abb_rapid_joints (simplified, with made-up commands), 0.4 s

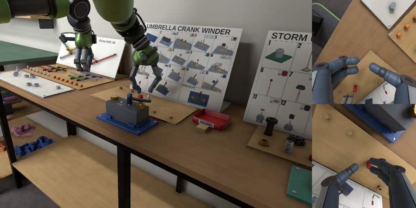R joints -37 25 55 -41 -82 -85, 544 36 67, 0 -1 -100, -62 78 0, 25, tips 0 -21 145, 12 20 147, -12 20 147. L joints -3 -10 106 -25 -64 -139, 458 245 110, 0 0 -100, 83 55 0, 20, tips 0 19 130, 12 -18 130, -12 -18 130. Torso joints 720. Base. Camera -50 -405 302, 78 51 -37, 56 -83 5
T_ROB_R: MoveAbsJ [-36.7,24.7,55.3,-40.6,-81.5,-85.0], v10, fine, tool0;
T_ROB_R: g_MoveTo 24.7;
T_ROB_R: Set_thumb [0.0,-21.4,145.3];
T_ROB_R: Set_index [11.5,20.5,146.8];
T_ROB_R: Set_middle [-11.5,20.3,146.7];
T_ROB_L: MoveAbsJ [-3.0,-10.0,106.0,-25.2,-64.1,-138.9], v10, fine, tool0;
T_ROB_L: g_MoveTo 20.2;
T_ROB_L: Set_thumb [0.0,19.1,129.9];
T_ROB_L: Set_index [11.5,-18.2,130.3];
T_ROB_L: Set_middle [-11.5,-18.1,130.5];
Set_torso [719.7];
Set_base [0.0,0.0,0.0];

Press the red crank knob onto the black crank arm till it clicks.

T_ROB_R: MoveAbsJ [-38.1,28.8,48.3,-40.7,-80.3,-80.9], v80, fine, tool0;
T_ROB_R: g_MoveTo 24.8;
T_ROB_R: Set_thumb [0.0,-21.2,145.2];
T_ROB_R: Set_index [11.5,20.0,146.7];
T_ROB_R: Set_middle [-11.5,20.9,146.7];
T_ROB_L: MoveAbsJ [-2.4,-10.0,106.0,-25.3,-63.7,-139.3], v20, fine, tool0;
T_ROB_L: g_MoveTo 19.9;
T_ROB_L: Set_thumb [0.0,19.2,129.9];
T_ROB_L: Set_index [11.5,-18.3,130.3];
T_ROB_L: Set_middle [-11.5,-18.2,130.4];
Set_base [0.2,0.2,0.0];
